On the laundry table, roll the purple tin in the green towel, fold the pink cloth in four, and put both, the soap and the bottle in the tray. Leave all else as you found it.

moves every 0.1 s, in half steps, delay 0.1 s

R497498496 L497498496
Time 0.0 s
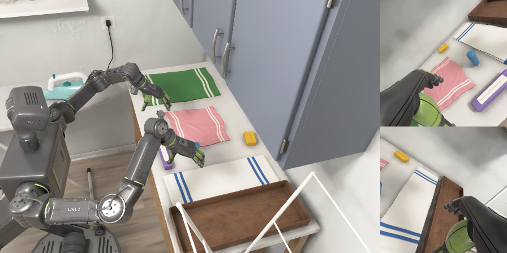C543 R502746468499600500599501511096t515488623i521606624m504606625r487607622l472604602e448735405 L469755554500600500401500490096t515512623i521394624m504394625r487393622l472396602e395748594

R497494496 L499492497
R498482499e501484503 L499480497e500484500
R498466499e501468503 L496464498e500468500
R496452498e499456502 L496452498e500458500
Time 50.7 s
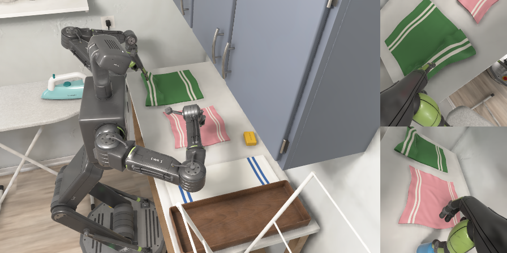C543 R510770536500600500522500598045t515517624i523576625m506577625r490540566l479539560e509729436 L425776651447584486419446479096t511516621i527356597m504346601r490460566l479461559e363707623

L504498497
hold
L503498499
hold
hold
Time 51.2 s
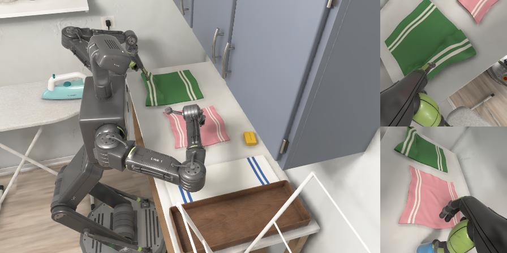C543 R510770536500600500522500598045t515517624i523576625m506577625r490540566l479539560e509729436 L425776651447584486419446479096t511516621i527356597m504346601r490460566l479461559e364707623

hold
L498522504
L498546508
L502554505
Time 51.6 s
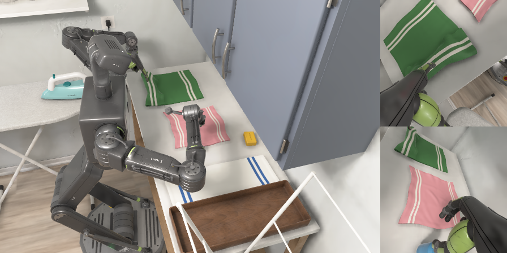C543 R510770535500600500522500598045t515517624i523576625m506577625r490540566l479539560e509729436 L425779651447584486419445479096t511516621i527356597m504346601r490460566l479461559e364707624

L508548502
L523526503
L539516508
L551516514
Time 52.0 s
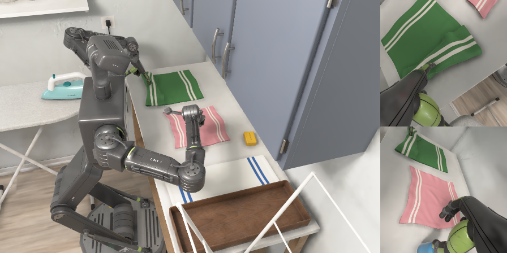C543 R510770535500600500522500598045t515517624i523576625m506577625r490540566l479539560e509729436 L428786653450586488417449478096t511516621i527356597m504346600r490460566l479461559e366709627

L554518513
L551524511e550524545
L547528510e553526545
L543526509e557520542
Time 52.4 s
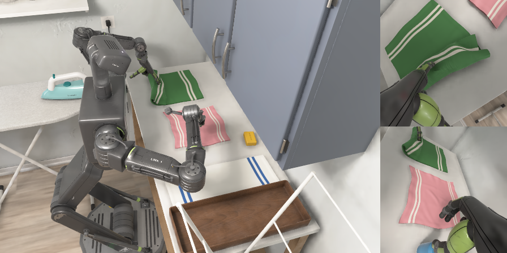C543 R510770535500600500522500598045t515517624i523576625m506577625r490540566l479539560e509729436 L441788656452587488416451478096t511516621i527354593m503342596r490460566l479461559e374712634

L540514510e555512537
L528470506e534506521
L513428498
L476424485
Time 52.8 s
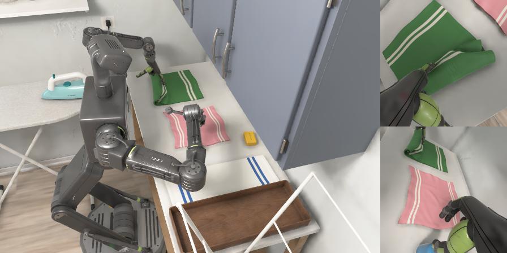C543 R510770536500600500522500598045t515517624i523576625m506577625r490540566l479539560e509729436 L448787659448584486419446479096t511516621i527356596m504346601r490460566l479461559e383715641

L443444476
L436468475
L450486480
L474498488
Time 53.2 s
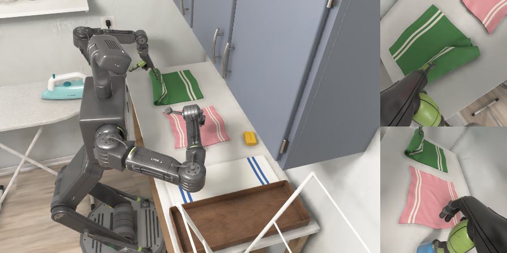C543 R510770535500600500522500598045t515517624i523576625m506577625r490540566l479539560e509729435 L438776654448584486419446479096t511516621i527356596m504346601r490460566l479461559e374712634

L493500496
hold
hold
L502518492
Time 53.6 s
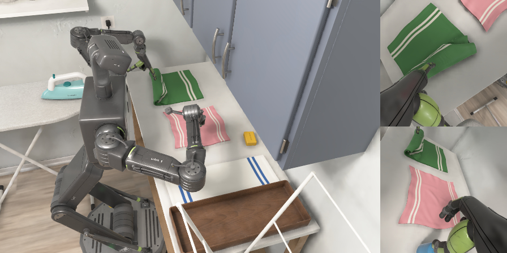C543 R510770536500600500522500598045t515517624i523576625m506577625r490540566l479539560e509729436 L436777653447584486419446479096t511516621i527356596m504346601r490460566l479461559e371711632

L505540487e505510507
L507546490e508516511
L514538499e517510516
L528522506e531506523
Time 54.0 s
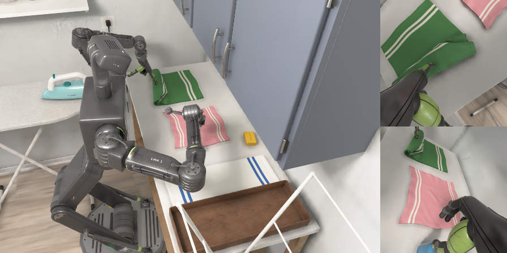C543 R510770535500600500522500598045t515517624i523576625m506577625r490540566l479539560e509729436 L437784652448585486418447479096t511516621i527356596m504345600r490460566l479461559e372713633

L540518510e545512534
L550520513e558516540
L551524514e558520540
L547526514e563518539
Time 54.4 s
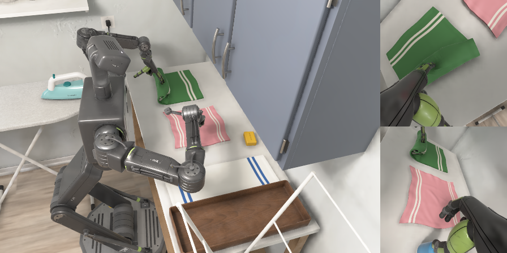C543 R510770535500600500522500598045t515517624i523576625m506577625r490540566l479539560e509729436 L447786654452587488416451478096t511516621i527355595m505341595r490460566l479461559e377715637

L542526511e561518535
L538520509e561516531
L538504509e555514525
L528464506e531512514
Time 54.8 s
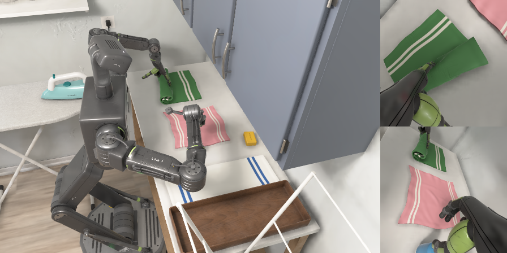C543 R510770536500600500522500598045t515517624i523576625m506577625r490540566l479539560e509729436 L457790658449585486418447479096t511516621i527356596m505345600r490460566l479461559e388718644

L511426501501500503500e505504503
L472426494e473492488
L437448486e446482473
L434470487e439484469
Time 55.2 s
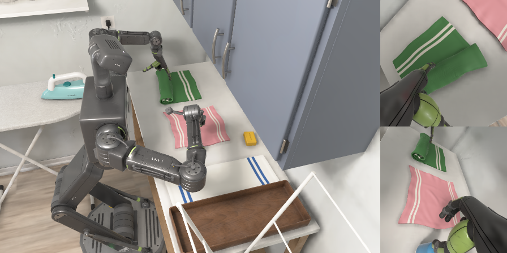C543 R510770536500600500522500598045t515517624i523576625m506577625r490540566l479539560e509729435 L456778658447584486419446479096t511516621i527356596m504346601r490460566l479461559e389719644

L448488490
L473498495
hold
hold
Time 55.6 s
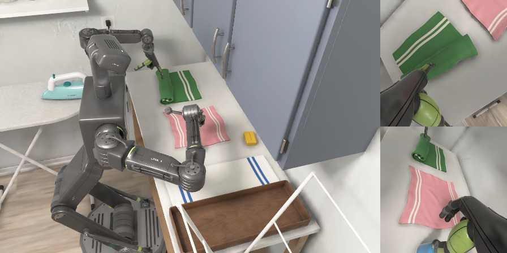C543 R510770536500600500522500598045t515517624i523576625m506577625r490540566l479539560e509729435 L446776656448584486419446479096t511516621i527356596m504346601r490460566l479461559e380716639

hold
L499518481
L497538469
L499548477
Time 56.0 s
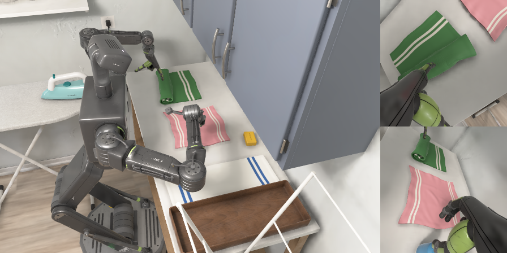C543 R510770536500600500522500598045t515517624i523576625m506577625r490540566l479539560e509729435 L447779654447584486419445479096t511516621i527356596m504346601r490460566l479461559e380716639

L507546492
L526528503
L541518508
L551518514
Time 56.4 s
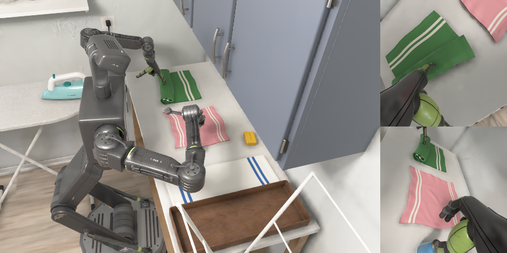C543 R510770535500600500522500598045t515517624i523576625m506577625r490540566l479539560e509729436 L450785653450586488417449478096t511516621i527356596m503344599r490460566l479461559e381716640

L551520516
L549524515
L545526513
L543524512
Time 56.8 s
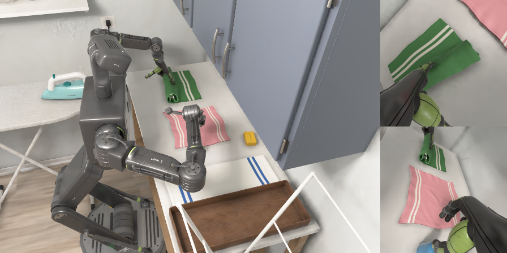C543 R510770535500600500522500598045t515517624i523576625m506577625r490540566l479539560e509729436 L463788656451586487416450478096t511516621i528354593m505343597r490460566l479461559e391719645

L540512510
L530470507
L512428504
L475424500502500501500e476500494
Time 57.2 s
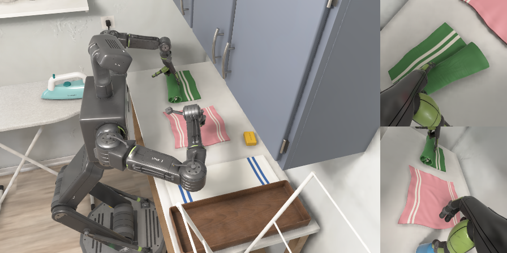C543 R510770536500600500522500598045t515517624i523576625m506577625r490540566l479539560e509729436 L471786659448584486419446479096t511516621i527356596m504346601r490460566l479461559e401723649

L437442498
L430468499
L444486499
L470496500
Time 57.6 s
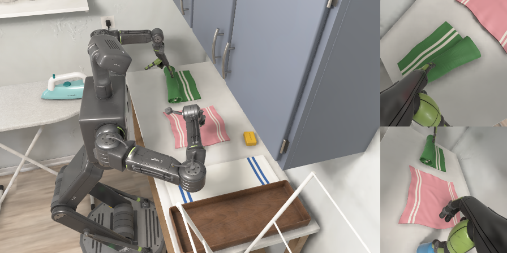C543 R510770535500600500522500598045t515517624i523576625m506577625r490540566l479539560e509729435 L459776659448584487418446478096t511516621i527356596m504346601r490460566l479461559e392721646

hold
hold
L499498497
L498500495
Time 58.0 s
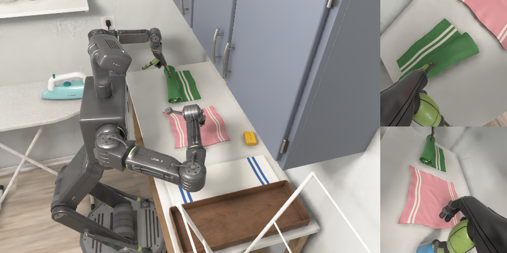C543 R510770536500600500522500598045t515517624i523576625m506577625r490540566l479539560e509729435 L457776659447584487419446479096t511516621i527356596m504346601r490460566l479461559e389720644

L503516481
L507534470
L506542476
L506542489
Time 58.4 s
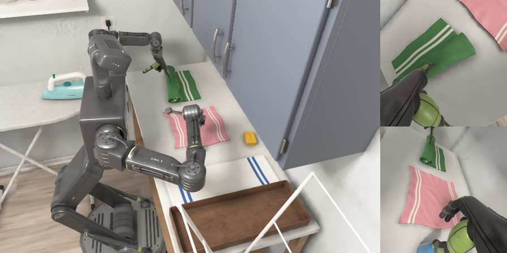C543 R510770536500600500522500598045t515517624i523576625m506577625r490540566l479539560e509729435 L458781655447584487419446479096t511516621i527356596m504346601r490460566l479461559e389720644

L518530501
L530524507
L542524511
L547522514
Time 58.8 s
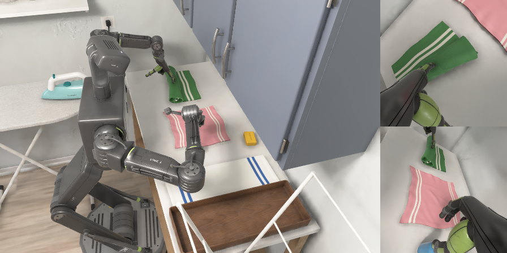C543 R509770535500600500522500598045t515517624i523576625m506577625r490540566l479539560e509729436 L463785656452587488416450477096t511516621i527356596m503344598r490460566l479461559e392720646

L545524513
L542526511
L537528511
L535524510
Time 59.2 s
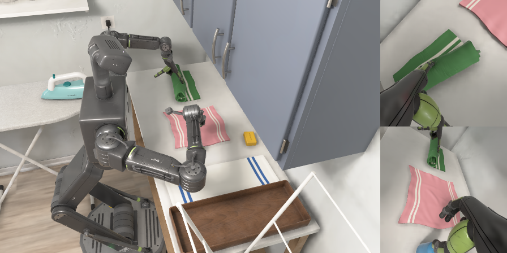C543 R511770536500600500522500598045t515517624i523576625m506577625r490540566l479539560e509729436 L475788659451586488416450478096t511516621i528354593m505343597r490460566l479461559e402723649

L540506510
L539484508
L525448504
L502420501
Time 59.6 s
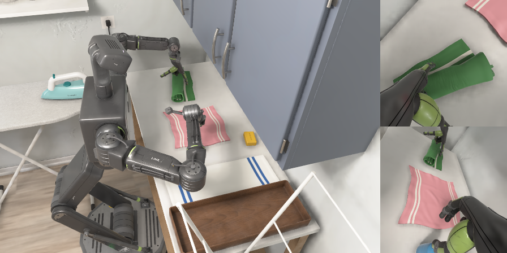C543 R510770536500600500522500598045t515517624i523576625m506577625r490540566l479539560e509729436 L483788661448584486419446479096t511516621i527356596m504346601r490460566l479461559e413727651

L462430500
L428458502
L428480502e437490491
L450490500
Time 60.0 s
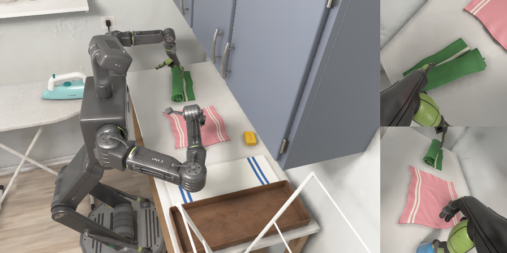C543 R510770536500600500522500598045t515517624i523576625m506577625r490540566l479539560e509729435 L473776662448584487419446478096t511516621i527356596m504346601r490460566l479461559e406725650

L476496498
hold
hold
hold
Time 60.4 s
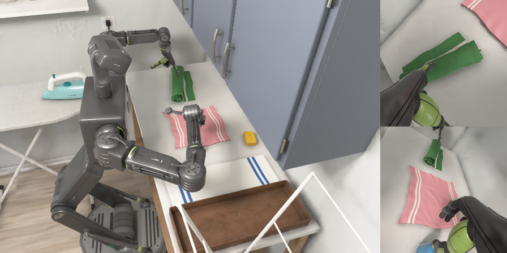C543 R510770536500600500522500598045t515517624i523576625m506577625r490540566l479539560e509729435 L469776662448584486419446479096t511516621i527356596m504346601r490460566l479461559e400724649

hold
hold
L496496498
L495496497
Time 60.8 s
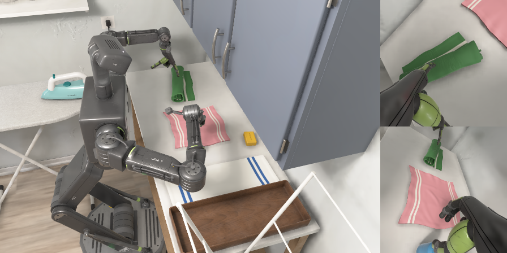C543 R510770536500600500522500598045t515517624i523576625m506577625r490540566l479539560e509729435 L469776662447584486419446479096t511516621i527356596m504346601r490460566l479461559e401724649

hold
hold
L498498499
hold
L493506487
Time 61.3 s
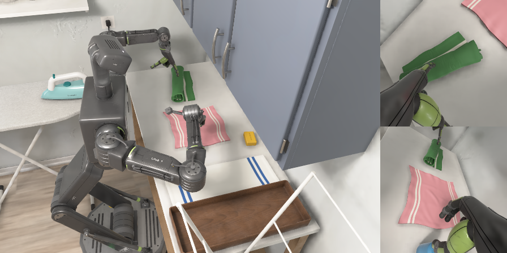C543 R510770536500600500522500598045t515517624i523576625m506577625r490540566l479539560e509729435 L468776662447584486419446479096t511516621i527356596m504346601r490460566l479461559e400724649

L484520466
L481534463
L486542475
L502538492
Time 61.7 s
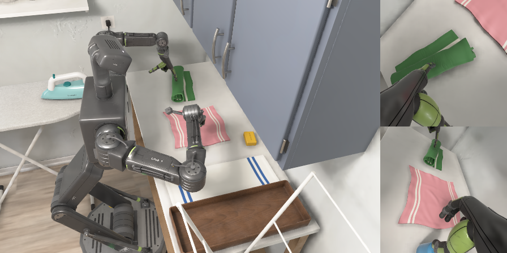C543 R510770536500600500522500598045t515517624i523576625m506577625r490540566l479539560e509729435 L466781657447584487419446479096t511516621i527356596m504346601r490460566l479461559e397723648

L521526502
L535520507
L543518512
L547518514
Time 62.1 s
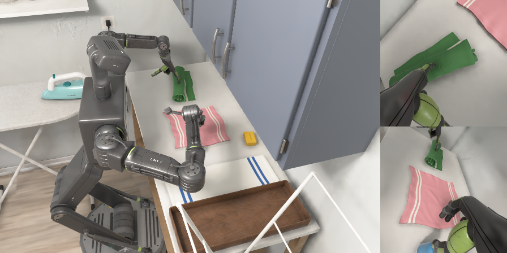C543 R510770535500600500522500598045t515517624i523576625m506577625r490540566l479539560e509729436 L471785657451586488417449478096t511516621i527356596m504345600r490460566l479461559e400724648

L547524514
L545528513
L543526514
L541516513
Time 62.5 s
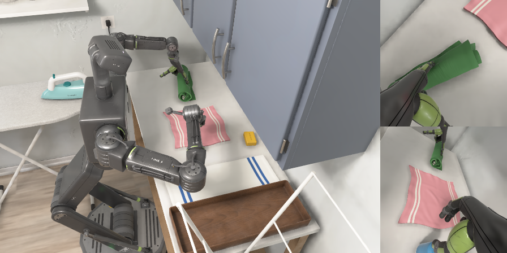C543 R511770536500600500522500598045t515517624i523576625m506577625r490540566l479539560e509729436 L483789660450586487417449479096t511516621i528355595m506343598r490460566l479461559e410727651

L542502511
L533470506
L518430501
L486420501
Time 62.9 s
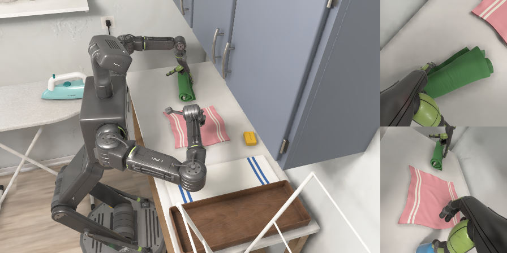C543 R510770536500600500522500598045t515517624i523576625m506577625r490540566l479539560e509729436 L491786663448584486419446479096t511516621i527356596m504346601r490460566l479461559e421730651

L444442502
L426468503
L436484504
L461494501
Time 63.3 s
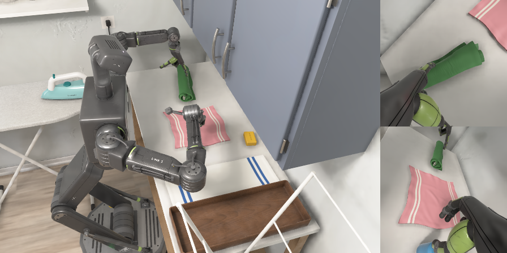C543 R510770536500600500522500598045t515517624i523576625m506577625r490540566l479539560e509729435 L480776664448584486419446478096t511516621i527356596m504346601r490460566l479461559e413727651

L485498499
hold
hold
hold
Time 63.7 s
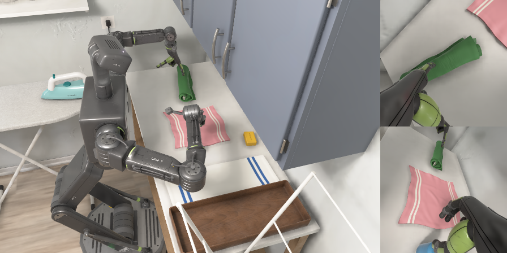C543 R510770536500600500522500598045t515517624i523576625m506577625r490540566l479539560e509729435 L477776664447584486419446479096t511516621i527356596m504346601r490460566l479461559e408726650

L491512475
L485528456
L487538461
L495540479
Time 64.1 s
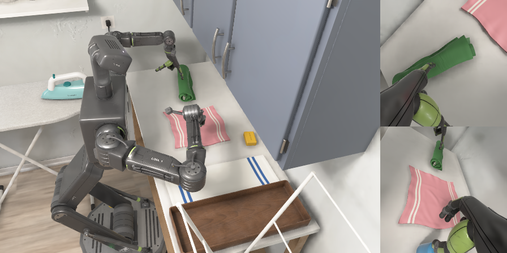C543 R510770536500600500522500598045t515517624i523576625m506577625r490540566l479539560e509729435 L475780658447584487419446479096t511516621i527356596m504346601r490460566l479461559e406725650

L514534496
L527526505
L537522511
L545524513
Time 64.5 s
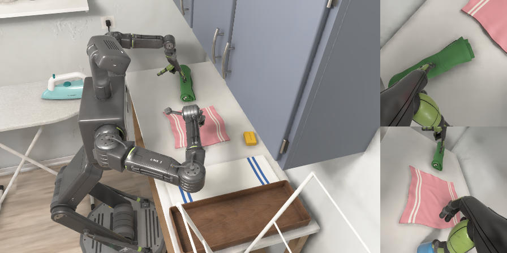C543 R510770535500600500522500598045t515517624i523576625m506577625r490540566l479539560e509729436 L479784658452587488416450478096t511516621i527356596m504343597r490460566l479461559e407725650

L547526514
L543528514
L540532515
L536528513
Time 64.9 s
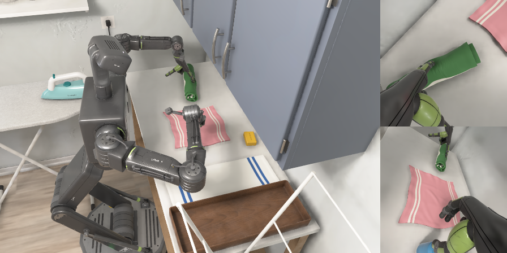C543 R510770535500600500522500598045t515517624i523576625m506577625r490540566l479539560e509729436 L491787661452587488416451479096t511516621i529353593m506341595r490460566l479461559e417728651

L537516511e567514498
L537496511e564504496
L526452507
L506418501
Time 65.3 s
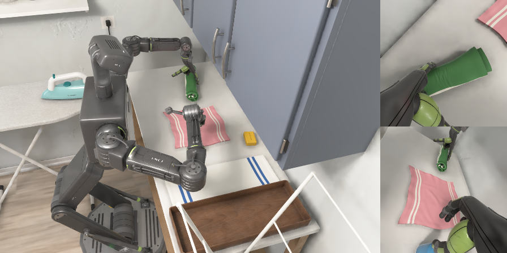C543 R510770536500600500522500598045t515517624i523576625m506577625r490540566l479539560e509729436 L499789664448584486418446479096t511516621i527356596m504346601r490460566l479461559e429731651

L465426502
L430456503
L427478504
L446490503
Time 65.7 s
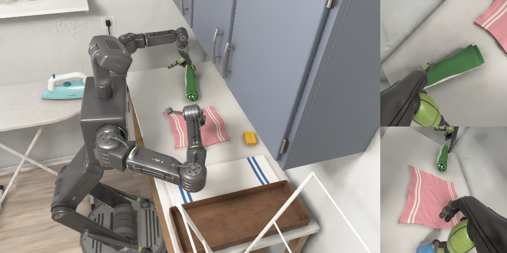C543 R510770535500600500522500598045t515517624i523576625m506577625r490540566l479539560e509729435 L490776665448584486419446479096t511516621i527356596m504346601r490460566l479461559e424728651

L475496500
hold
L500498496
hold
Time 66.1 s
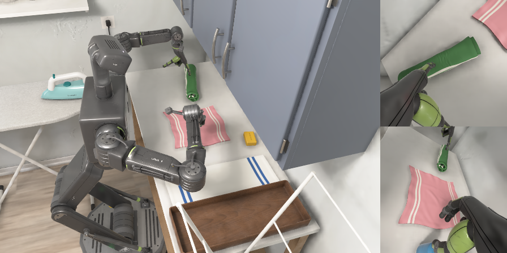C543 R510770536500600500522500598045t515517624i523576625m506577625r490540566l479539560e509729435 L486776665447584486419446479096t511516621i527356596m504346601r490460566l479461559e418728651

L497500496
L501516485
L505534473
L504544480
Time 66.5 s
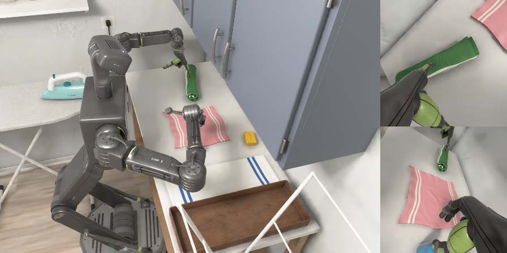C543 R510770536500600500522500598045t515517624i523576625m506577625r490540566l479539560e509729435 L486778663447584486419446479096t511516621i527356596m504346601r490460566l479461559e417728651

L505544491
L517530502
L530520507
L539518512
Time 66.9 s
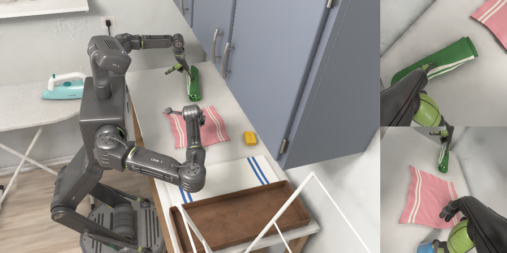C543 R510770535500600500522500598045t515517624i523576625m506577625r490540566l479539560e509729436 L490785662451586487417449478096t511516621i527356596m504342596r490460566l479461559e419728651

L543518512
L543522512
L541524513
L538524514
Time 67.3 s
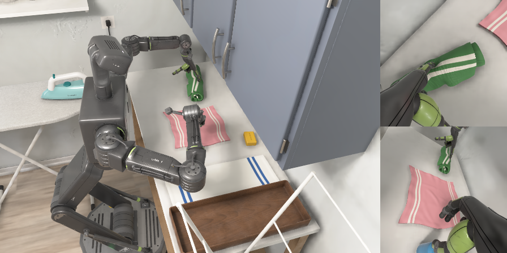C543 R510770535500600500522500598045t515517624i523576625m506577625r490540566l479539560e509729436 L501787665451586487416449479096t511516621i528355595m506342596r490460566l479461559e429731651

L536520513
L537506511e563504484
L538488509e560494482
L524450506
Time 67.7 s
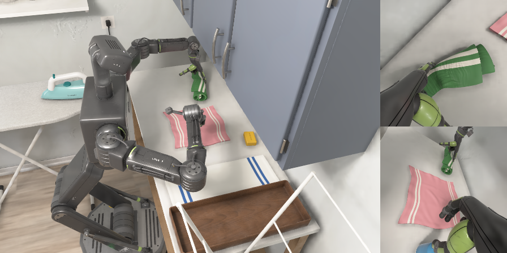C543 R510770536500600500522500598045t515517624i523576625m506577625r490540566l479539560e509729436 L510790668448584486418446479096t511516621i527356596m505346601r490460566l479461559e441733648

L503420499
L462430498
L430456499
L428478499
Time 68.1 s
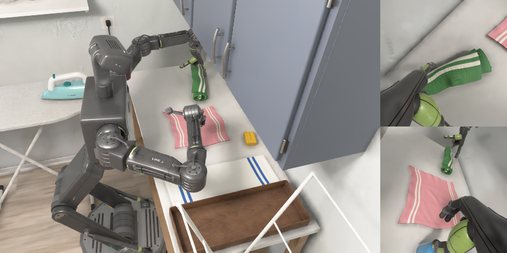C543 R511770535500600500522500598045t515517624i523576625m506577625r490540566l479539560e509729435 L507777668447584486419446479096t511516621i527356596m504346601r490460566l479461559e442729648

L449490497
L475496496
L493498496
hold
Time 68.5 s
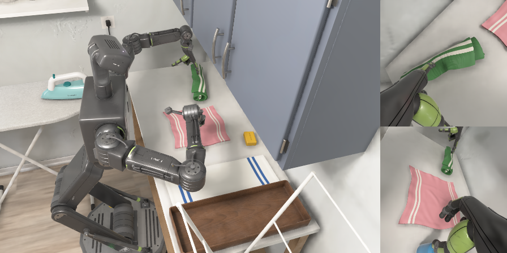C543 R510770536500600500522500598045t515517624i523576625m506577625r490540566l479539560e509729435 L498775668448584486419446479096t511516621i527356596m504346601r490460566l479461559e431728650

hold
R503502506500512500500t500501500 L504502472502502492500t504491503i499516515m501522517
R513508518500528500500t500506499i500498500m500497499l500500499 L511508442504504484500t504485503i497557529m502559524
R522516528501540498500t500502500m500498500l501500500 L518512416505504478500t504485503
